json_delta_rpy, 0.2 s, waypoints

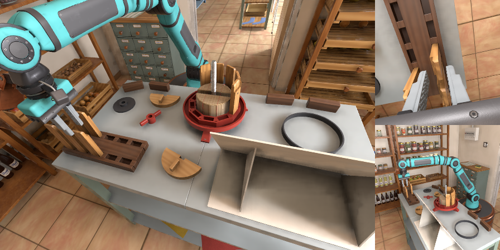R 807 -443 168, 0 0 -100, 91 -41 0, 28. Camera 1179 -123 508, -68 0 -74, 11 99 -10

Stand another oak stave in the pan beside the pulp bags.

{"arm": {"position": {"x": 0.2, "y": 0.2, "z": -19.8}, "rotation": {"roll": 0.0, "pitch": -0.1, "yaw": 0.0}}}
